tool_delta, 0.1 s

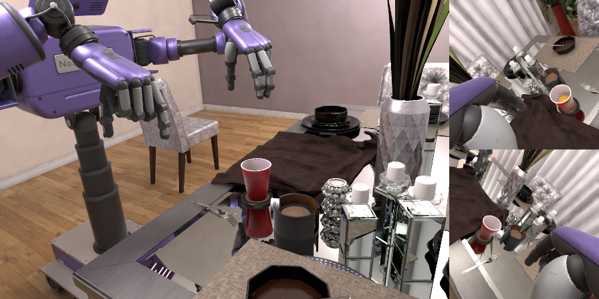R -265 261 850, -2 100 -1, 97 2 -24, 100, tips 27 -5 218, 27 165 220, 11 77 130, -17 70 115, -37 68 104. L 60 238 1197, -1 100 3, -60 -3 80, 156, tips 27 9 218, 41 -173 220, 11 -174 219, -17 -70 116, -37 -68 105. Camera 568, -3 37 93, 100 8 0

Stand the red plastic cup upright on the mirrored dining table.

R517518517497501483487t500510499i500491499m500500501r500500500l500500500 L526461527504501514491t500496500i500508500m500504500r500500500l501500500
